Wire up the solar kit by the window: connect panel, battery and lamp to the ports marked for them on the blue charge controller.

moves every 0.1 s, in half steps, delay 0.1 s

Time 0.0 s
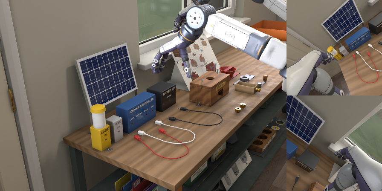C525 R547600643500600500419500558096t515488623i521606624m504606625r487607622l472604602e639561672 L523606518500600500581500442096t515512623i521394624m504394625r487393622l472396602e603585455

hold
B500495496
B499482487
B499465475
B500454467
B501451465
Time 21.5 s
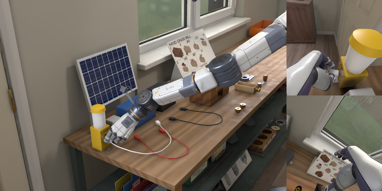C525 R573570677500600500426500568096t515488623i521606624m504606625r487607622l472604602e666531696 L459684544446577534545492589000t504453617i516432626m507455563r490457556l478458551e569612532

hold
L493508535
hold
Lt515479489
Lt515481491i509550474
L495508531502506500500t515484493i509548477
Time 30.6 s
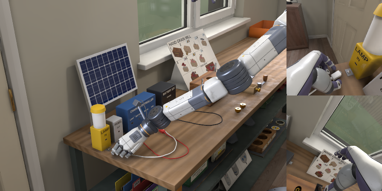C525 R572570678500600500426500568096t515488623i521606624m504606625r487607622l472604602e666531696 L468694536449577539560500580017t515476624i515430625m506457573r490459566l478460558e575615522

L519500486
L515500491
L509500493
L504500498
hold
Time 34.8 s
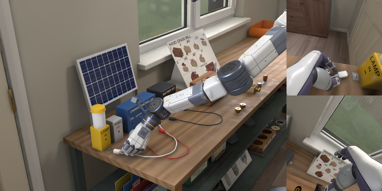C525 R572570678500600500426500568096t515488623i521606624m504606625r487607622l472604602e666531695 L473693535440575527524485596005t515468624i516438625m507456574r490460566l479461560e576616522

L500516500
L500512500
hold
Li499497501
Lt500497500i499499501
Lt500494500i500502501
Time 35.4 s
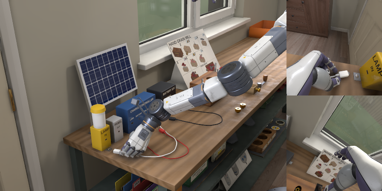C525 R572570678500600500426500568096t515488623i521606624m504606625r487607622l472604602e666531696 L473695535439575526523486596004t515468624i516440625m507456574r490460566l479461560e576617523

Li500503501
Lt500495500i500504500
Lt500495500i500506500
Li500506500
Lt500493498i500507498l500500499
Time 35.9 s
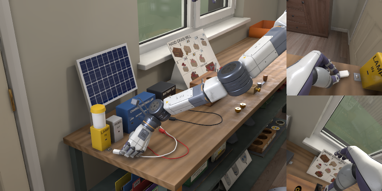C525 R572570678500600500426500568096t515488623i521606624m504606625r487607622l472604602e666531696 L473695535439575526523486596000t515462625i517445626m507456574r490460566l479461560e576617523

Lt500489497i501510497m500500497r500500498l500499498
Lr500500497l501500497
Lt501490497m500500497r500500497l501500497
Lt501490497i502510497m500500497r500500497l500500498
Lm500500497r500499498
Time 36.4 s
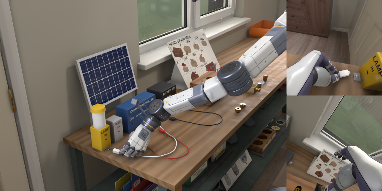C525 R572570678500600500426500568096t515488623i521606624m504606625r487607622l472604602e666531696 L473695535439575526523486596000t515461625i516447626m507456571r490460563l479461556e576617523

hold
Lr500499499l500499499
L498506504
L498502504
L498498504
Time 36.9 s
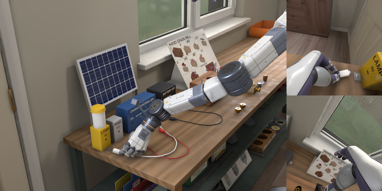C525 R572570678500600500426500568096t515488623i521606624m504606625r487607622l472604602e666531696 L473695535440575526523485596000t515461625i517447626m507456568r490459561l478460555e576617523

L500494502
L500490500m500500499r500500499
L500488500t500491497i500507497
L500490498t501490497i501507497l501500499
Lt502489497i502509497m500499498r500499498l501499498
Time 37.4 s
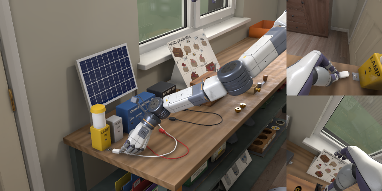C525 R572570678500600500426500568096t515488623i521606624m504606625r487607622l472604602e666531696 L473692535440576526523485596000t514458625i517450625m507456567r490459560l478460555e576616522

L500498500t502488496i502511496
Lm500500497r500499498l500499498
Lt502490497i501510497m500500499l500500499
Lt502489496i501511496
Lt502490496i501510496
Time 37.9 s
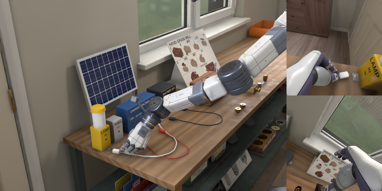C525 R572570678500600500426500568096t515488623i521606624m504606625r487607622l472604602e666531695 L473692535440576526523485596000t513458625i517449626m507456565r490458558l478459552e576615521

Lt502498499i499500500m500500503r500501502l500501502
Lt502498499i500499500m500501505r500501505l501501504
Li500498500m500501506r500501506l501501505
Lt502494498i501503499
Lt501497499i500499500m500500502
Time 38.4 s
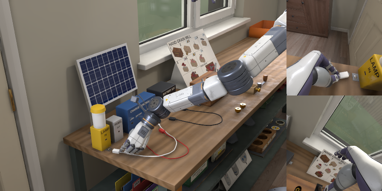C525 R572570678500600500426500568096t515488623i521606624m504606625r487607622l472604602e666531695 L473692535440576526523485596000t514461625i517450625m507457571r490459563l479460557e576615521

Lm500500502r500501501l500501501
Lr500501501l500501501
Lr500500501l500500501
Lm500500501l500500501
Lr500500501
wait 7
Lt501497499
hold
Li500498500
Lt501496499
hold
hold
L492498505491506495500
L487496507481512488500t501499499i500496501
L483494512474514484500t501505499i499491501
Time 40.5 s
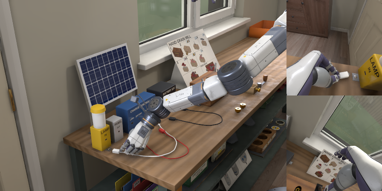C525 R572570678500600500426500568096t515488623i521606624m504606625r487607622l472604602e666531696 L472692535441577526525487596000t514461625i517450625m507457574r490460566l479461559e576615522

L483494510475512486500t501509500i499487501
L489496507483506492500
Lt500504500i499493499
hold
hold
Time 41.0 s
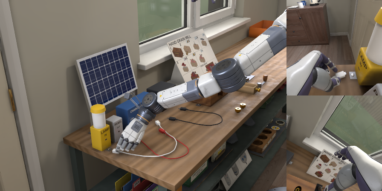C525 R572570678500600500426500568096t515488623i521606624m504606625r487607622l472604602e666531695 L470691537451585516532500595007t514470624i516438626m507457574r490460566l479461559e572616529

hold
Lt500504501i499494501
Lt500517503i498479502
Lt500532502i499466500
Lt500536498i500466496
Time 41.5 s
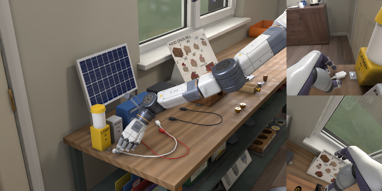C525 R572570678500600500426500568096t515488623i521606624m504606625r487607622l472604602e666531696 L470691537451585517532500595036t514487627i514415628m507457574r490460566l479461559e572616529

Lt501526496
Li501491497
hold
hold
hold
hold
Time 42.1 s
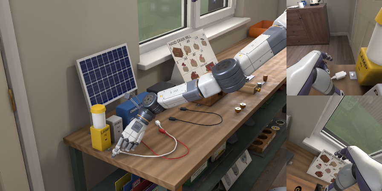C525 R572570678500600500426500568096t515488623i521606624m504606625r487607622l472604602e666531696 L470691537451585517531500595072t515513623i515394623m507457574r490460566l479461559e572616529

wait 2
Lt500489502i500517501
Lt500488502i500519497
Lt500487500i500516492
Lt500490496i501513484
Lt500490490i501511488
Lt500488483i501510493
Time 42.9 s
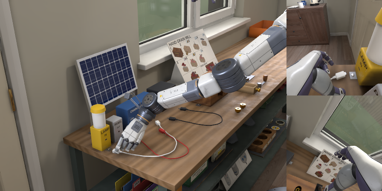C525 R572570678500600500426500568096t515488623i521606624m504606625r487607622l472604602e666531696 L470691537451585517531500595040t515494622i516421611m507457574r490460566l479461559e572616529

Lt501490486i501509498
Lt501489492i501511500
Lt501489498i501505500
Lt501488499i501505500
hold
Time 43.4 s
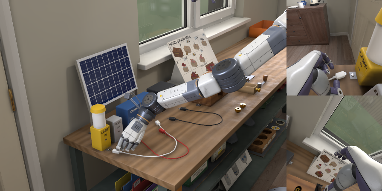C525 R572570678500600500426500568096t515488623i521606624m504606625r487607622l472604602e666531696 L470691537451585517531500595018t517478607i517434608m507457574r490460566l479461559e572616529

Lt501495500i500502500
Lt499504499i500503499
Lt500502500i499500500
Li500501500
Lt500497499i500503499m500500499r500500499l500500499
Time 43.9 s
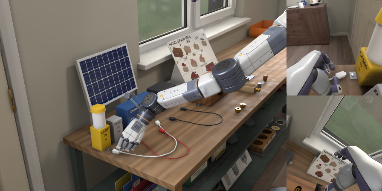C525 R572570678500600500426500568096t515488623i521606624m504606625r487607622l472604602e666531696 L470691537451585517531500595010t517473606i518438607m507457574r490460566l479461559e572616529

Lt500499500i500500499m500500501r500500501l500500501
Lt500498500i500498500r500500501l500500501
hold
hold
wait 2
L502518498
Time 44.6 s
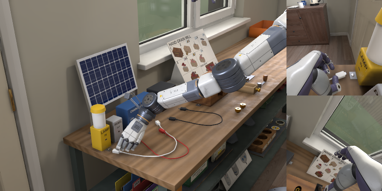C525 R572570678500600500426500568096t515488623i521606624m504606625r487607622l472604602e666531696 L470691537451585517531500595008t517469606i518437607m507457575r490460566l478461560e572616529

L502534498
L502536500
L500524500
L500512500
hold
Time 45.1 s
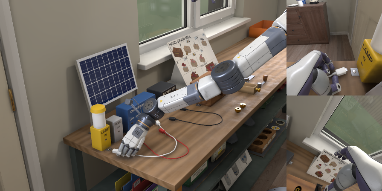C525 R572570678500600500426500568096t515488623i521606624m504606625r487607622l472604602e666531696 L470698537451585517532500595008t517469606i518437607m507457575r490460566l478461560e573619533

hold
hold
L500504498
L500508498
L500510500
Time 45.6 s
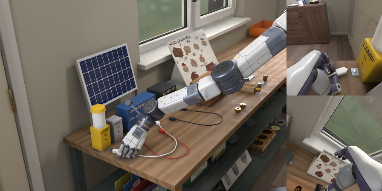C525 R572570678500600500426500568096t515488623i521606624m504606625r487607622l472604602e666531696 L470698536451585516531500595008t517469606i518437607m507457575r490460566l478461560e573619534

L500510500
L500500500
Lt500500501
hold
hold
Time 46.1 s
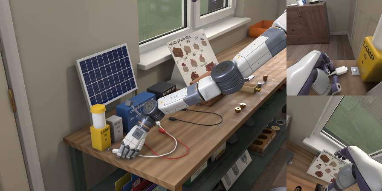C525 R572570678500600500426500568096t515488623i521606624m504606625r487607622l472604602e666531696 L470699537451585517531500595008t518469606i518437607m507457575r490460566l478461560e573620535

hold
hold
L500504500506502499500
L500506500510502497500t499495500i500504501
L500504500508500497500
Lt500496500i500504501
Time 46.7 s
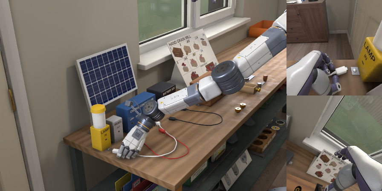C525 R572570678500600500426500568096t515488623i521606624m504606625r487607622l472604602e666531695 L470699537451585520532496595006t518468607i518438607m507457575r490460566l478461560e573619534

Lt501501500i500501500
Lt501500498i501502498m500500499r500500499l501500499
Lt501498497i501504498m500500497r500500497l501500497
Lt500496497i500504498
Lt500495498i500505498m500500497r500500497l501500497
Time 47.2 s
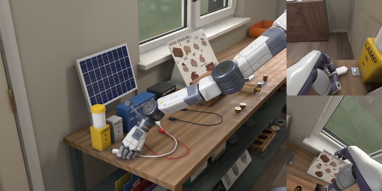C525 R572570678500600500426500568096t515488623i521606624m504606625r487607622l472604602e666531696 L470699536452585520532495595003t518467606i519440607m507457573r490460565l479461558e573619533

Lm500500497r500500497l501500497
Lm500500497r500500497
Lm500500497r500500497l500500498
L500502500m500500497r500500497l500500498
hold
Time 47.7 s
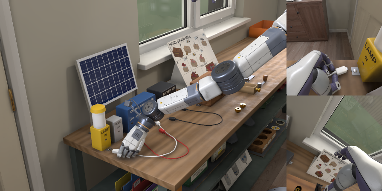C525 R572570678500600500426500568096t515488623i521606624m504606625r487607622l472604602e666531696 L470699537452585521532495595003t518467606i518440607m507457568r491460560l479461554e573619534

Lm500500497r499499498l500499498
hold
L500500500
Lm500499498r500499499l500499499
hold
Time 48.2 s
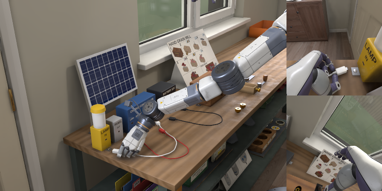C525 R572570678500600500426500568096t515488623i521606624m504606625r487607622l472604602e666531696 L470699536452585521532495595003t518467606i518441607m507456564r490459557l479460552e573619533

hold
Lr500499499l500499500
L500502500t500498499i500502499
L498504502t500501500i500499500r500501500l500501500
Lt500503500i500497500r500501501l500501500
hold
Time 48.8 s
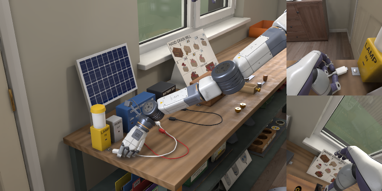C525 R572570678500600500426500568096t515488623i521606624m504606625r487607622l472604602e666531695 L470699537452585521532495595004t518467606i518440607m507456563r490459557l478459551e573619533

Lt500501500
Li499499501
L502504498496500500500
L504504498492500503500t500499500m500501503r500500502l501500502
L504504498492502503500t500495500i500503501m499501511r500501509l501501508
hold
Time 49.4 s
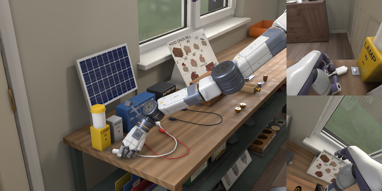C525 R572570678500600500426500568096t515488623i521606624m504606625r487607622l472604602e666531696 L470699537451585519532498595006t518469606i518439607m507456564r490459558l478460552e573620534

L502504498498500500500t499496500i500504501
Li500504500
Lt500498500i501505500
Lt500503500i501505500
Lt500502500i500500501
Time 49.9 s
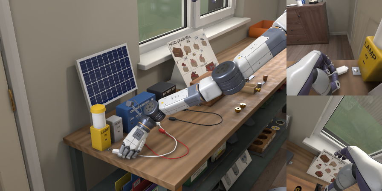C525 R572570678500600500426500568096t515488623i521606624m504606625r487607622l472604602e666531696 L471699536450585517532500595000t518464606i519444608m506457573r490460566l479460559e573620533

Lt500499499i500502499r500500499
Lt500495498i500503497m500500497r500500497l500500498
Lt500493497i501505497
Lt500494498m500500497r500500497l501500497
Lm500500497r500500497
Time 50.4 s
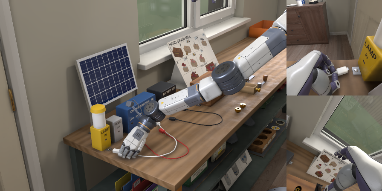C525 R572570678500600500426500568096t515488623i521606624m504606625r487607622l472604602e666531696 L471699536450585517532500595000t518463605i519446607m506457571r490460564l479460557e573620533

Lm500500497r500500497l501499498
Li501505498m500500497r500500497l500500498
Lm500500497r500500497l500500498
L498500498
L498494498t500494498i500506497m500500497r500499498l500499498
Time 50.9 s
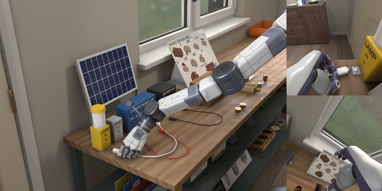C525 R572570678500600500426500568096t515488623i521606624m504606625r487607622l472604602e666531696 L471699536450585517532500595000t518463605i520446607m506457567r490460559l479460554e573620533

L500488500
L500482500t500496498i500504498m500499498r500499498l500499498
L500486500t500498499i500503499m500499500r499498499l500499499
L500492498m500499501r499499501l500500501
Lm500500502
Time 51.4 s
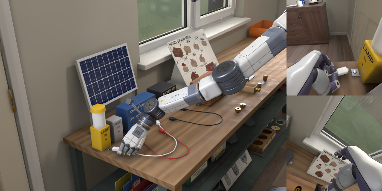C525 R572570678500600500426500568096t515488623i521606624m504606625r487607622l472604602e666531695 L470696536450585517532500595000t518463606i519446608m506456564r490459557l478459551e573618531

L500500500t500497499m500500502r500500502
hold
L500498500500502500500
L498494500502508502500
L496488498502512502500
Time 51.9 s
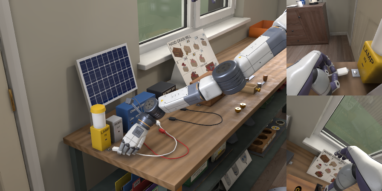C525 R572570678500600500426500568096t515488623i521606624m504606625r487607622l472604602e666531696 L470696536451585518534500594000t517463606i519446608m506456566r490458559l478459553e573618529

L494486499502514502500
L492486499504514502500
L494486499504514502500
L494484499502514502500
L492486501502516502500
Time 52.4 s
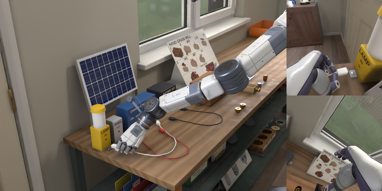C525 R572570678500600500426500568096t515488623i521606624m504606625r487607622l472604602e666531696 L469693536452584525544498590000t517463606i519446608m506456566r490458559l478459553e574615525

L490488501502514502500
L488488501504512502500
L487490507502510500500
L483494510502508500500
L487498511
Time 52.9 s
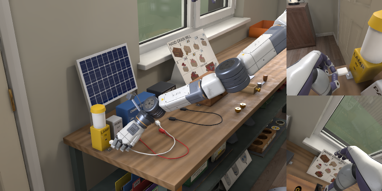C525 R572570678500600500426500568096t515488623i521606624m504606625r487607622l472604602e666531696 L466689537454583533555497584000t517463606i519446608m506456566r490458559l478459553e573613524

hold
hold
L500500498
hold
hold
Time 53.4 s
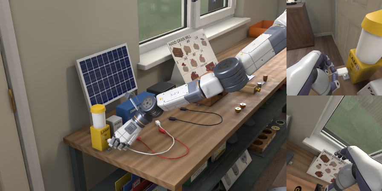C525 R572570678500600500426500568096t515488623i521606624m504606625r487607622l472604602e666531696 L465689538455583534555496583000t517463606i519446608m506456566r490458559l478459553e573614525

hold
L496500500502500500500
L494500501504502502500i501504498m500500501l501500501
L494500503
L494500505
L494500505t500496498
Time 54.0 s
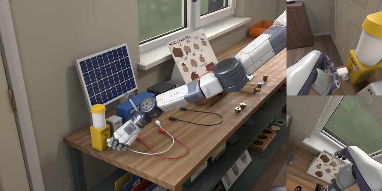C525 R572570678500600500426500568096t515488623i521606624m504606625r487607622l472604602e666531695 L464689539454582536556495583000t517463606i519447608m506456566r490458559l479459554e573614526

L495500507
L495500509
L495500509m500500499r500500499l500500499
Lt502495497i501505497m500500498r500499498
Lt502494497i501506497l500500498
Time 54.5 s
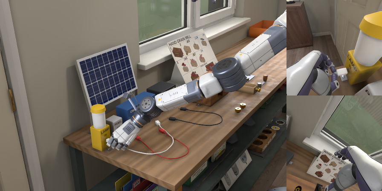C525 R572570678500600500426500568096t515488623i521606624m504606625r487607622l472604602e666531695 L463689539454582535556495583000t516463606i519446608m506456566r490458559l479459554e572615528

Lt502493497m500499498r500499498l500499498
Li501507496
L497500506502500500500t502492496
L495500507508500495500m500500499r500500499
L495500507515500489500
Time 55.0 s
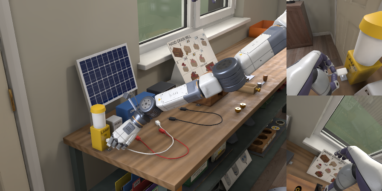C525 R572570678500600500426500568096t515488623i521606624m504606625r487607622l472604602e666531695 L463689539455582536556494583000t516463606i519447608m506455563r490457557l478458551e572615528

L495500509519500486500
L495500509517502488500
L495500511511502493500
hold
hold
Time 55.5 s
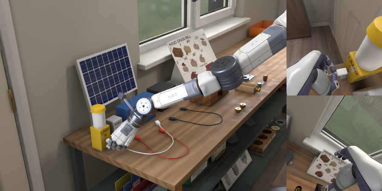C525 R572570677500600500426500568096t515488623i521606624m504606625r487607622l472604602e666531695 L463689540462580546555480581000t516463606i519447608m506455563r490457556l478458551e571614530

hold
L493500513
L493500515
L492500517502500498500
L492500519
L490498521
